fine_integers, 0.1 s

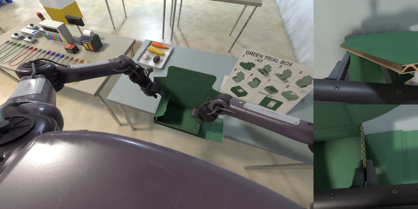R 478 -129 839, 33 -1 -95, -3 -100 0, 2. L 501 131 914, 13 -54 -83, -13 -84 53, 59. Base. Camera 119 22 1507, 47 16 -87, 32 -95 0
47794,-12857,83860,30956,-514,5174,232,50091,13117,91404,25605,-1175,2162,5936,0,0,0

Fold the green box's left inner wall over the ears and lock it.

47722,-12750,83749,30973,-411,5114,0,49564,12168,90605,26429,-821,2748,5983,-13,3,0
